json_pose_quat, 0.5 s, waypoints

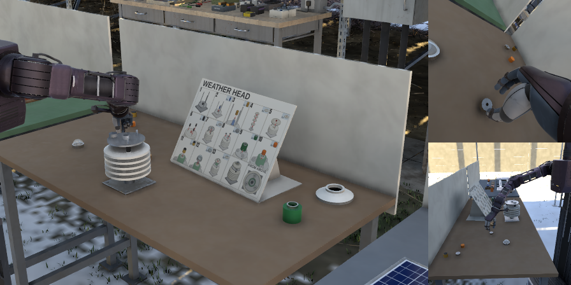R 619 29 50, 3 2 -100, 86 51 3, 36, tips 12 15 104, 20 64 105, 5 64 106, -8 34 56, -18 33 50. Base. Camera -933 -1255 791, 81 47 -36, 50 -87 -1
{"arm": {"position": [0.619, 0.029, 0.050], "rotation": [0.006, 0.497, 0.868, 0.016], "gripper": 0.036, "thumb": [0.012, 0.015, 0.104], "index": [0.020, 0.064, 0.105], "middle": [0.005, 0.064, 0.106], "ring": [-0.008, 0.034, 0.056], "little": [-0.018, 0.033, 0.050]}, "base": [0.000, 0.000, 0.000]}

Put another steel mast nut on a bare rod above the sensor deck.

{"arm": {"position": [0.620, 0.028, 0.014], "rotation": [0.010, 0.497, 0.867, 0.014], "thumb": [0.012, 0.015, 0.105], "index": [0.020, 0.063, 0.105], "ring": [-0.008, 0.034, 0.055], "little": [-0.018, 0.033, 0.049]}}
